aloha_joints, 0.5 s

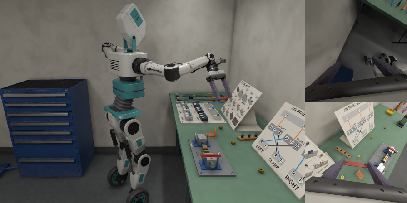R joints 101 96 -89 100 -124 103 88, 325 -696 259, -3 -56 -83, -100 4 0, 91. L joints -14 111 14 123 -74 78 -144, 346 370 208, 0 0 -100, 0 -100 0, 128. Torso joints 393. Base. Camera -716 -1456 602, 54 79 -29, 82 -57 -2
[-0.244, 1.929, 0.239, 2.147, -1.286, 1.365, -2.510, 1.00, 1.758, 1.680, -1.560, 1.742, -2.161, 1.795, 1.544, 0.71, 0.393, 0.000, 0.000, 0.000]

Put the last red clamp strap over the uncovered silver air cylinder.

[-0.257, 1.938, 0.247, 2.144, -1.282, 1.357, -2.508, 1.00, 1.758, 1.686, -1.558, 1.741, -2.161, 1.792, 1.537, 0.63, 0.393, 0.000, 0.000, -0.206]
